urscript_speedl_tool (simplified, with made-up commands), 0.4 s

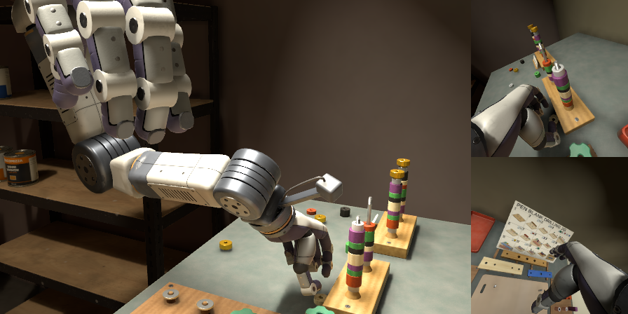R -74 32 257, 0 100 0, 69 0 -72, 96, tips 15 -12 123, 21 106 124, 4 106 125, -13 107 122, -28 104 102. L 130 361 603, 27 95 -15, -49 0 -87, 18, tips 17 -24 106, 17 -69 107, 6 -44 74, -10 -40 66, -22 -39 59. Camera 387, 0 25 97, 100 0 0

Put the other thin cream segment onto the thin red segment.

right: speedl(in_tool([0.000, 0.000, 0.000, 0.00, 0.00, 0.00]), a=5)
right: rq_move(0)
right: set_thumb([0.000, 0.000, 0.000])
right: set_index([0.000, 0.000, 0.000])
right: set_middle([0.000, 0.000, 0.000])
right: set_ring([0.000, 0.000, 0.000])
right: set_little([0.000, 0.000, 0.000])
left: speedl(in_tool([0.000, 0.003, 0.007, 0.00, 0.00, -0.04]), a=5)
left: rq_move(208)
left: set_thumb([0.000, 0.000, 0.000])
left: set_index([0.000, 0.000, 0.000])
left: set_middle([0.000, 0.000, 0.000])
left: set_ring([0.000, 0.000, 0.000])
left: set_little([0.000, 0.000, 0.000])
